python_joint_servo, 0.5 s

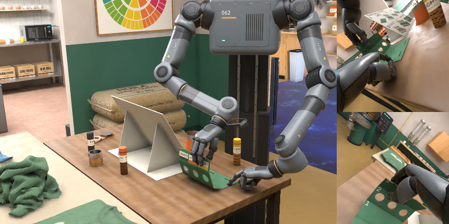R joints 25 24 -75 88 -16 -89 113, 489 -75 917, 18 -12 -98, 82 -53 22, 18, tips 17 30 123, 25 64 125, 6 64 125, -13 40 66. L joints 20 23 -42 58 102 -53 -102, 436 69 789, 1 -33 -94, -3 94 -33, 0, tips 35 -77 95, 30 -111 120, 6 -40 65, -13 -37 59. Torso joints 874. Base. Camera 1749 239 1459, -91 -32 -26, -32 95 -3
right.servo_j([0.430, 0.425, -1.315, 1.537, -0.282, -1.553, 1.975])
right.gripper.move(0.018)
right.move_thumb(0.017, 0.030, 0.123)
right.move_index(0.025, 0.064, 0.125)
right.move_middle(0.006, 0.064, 0.125)
right.move_ring(-0.013, 0.040, 0.066)
left.servo_j([0.347, 0.401, -0.728, 1.014, 1.776, -0.925, -1.772])
left.gripper.move(0.000)
left.move_thumb(0.035, -0.077, 0.095)
left.move_index(0.030, -0.111, 0.120)
left.move_middle(0.006, -0.040, 0.065)
left.move_ring(-0.013, -0.037, 0.059)
torso.move(0.874)
base.move(0.000, 0.000, 0.000)

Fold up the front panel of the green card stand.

right.servo_j([0.435, 0.420, -1.303, 1.527, -0.264, -1.548, 1.967])
right.gripper.move(0.001)
right.move_thumb(0.017, 0.037, 0.123)
right.move_index(0.025, 0.055, 0.125)
right.move_middle(0.006, 0.054, 0.125)
right.move_ring(-0.013, 0.040, 0.067)
left.servo_j([0.361, 0.387, -0.766, 0.987, 1.720, -0.872, -1.728])
left.move_thumb(0.035, -0.077, 0.094)
left.move_index(0.027, -0.083, 0.125)
left.move_middle(0.006, -0.040, 0.066)
torso.move(0.873)
